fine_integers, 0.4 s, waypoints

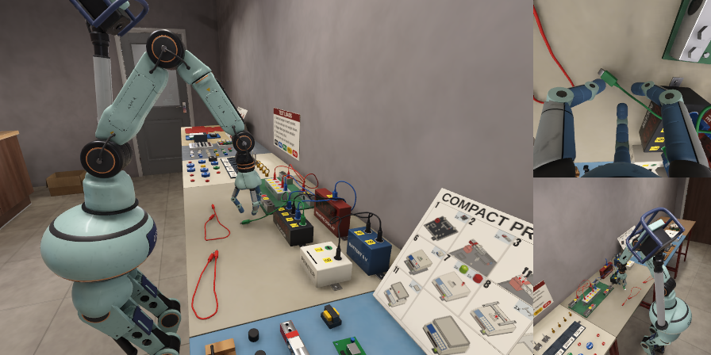R 423 -58 61, 7 -3 -100, 92 -38 8, 39, tips 0 -35 147, 20 12 147, -20 12 147. Base. Camera 236 -956 499, 25 91 -33, 96 -27 -1
42265,-5772,6053,25504,17111,645,3885,0,-3521,14656,2033,1205,14703,-2018,1193,14661,0,0,0

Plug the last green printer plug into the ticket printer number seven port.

42154,-5802,5703,25685,16831,633,3758,0,-3803,14642,1844,1088,14691,-1830,1075,14649,0,-16,0
